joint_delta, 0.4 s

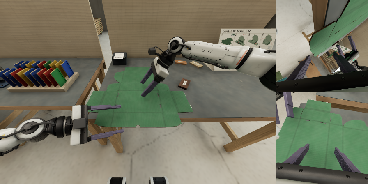R joints 97 28 -97 75 -61 67 -48, 550 -34 828, 0 50 -87, 100 0 0, 100. L joints 37 80 -65 135 -47 14 -103, 357 80 822, 32 -90 -31, 87 15 48, 90. Torso joints 206. Base. Head 0 44. Camera 152 0 1179, 72 0 -70, -1 -100 0

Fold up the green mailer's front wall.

R500500500500499499500500 L721474177536218347634500 B500500500
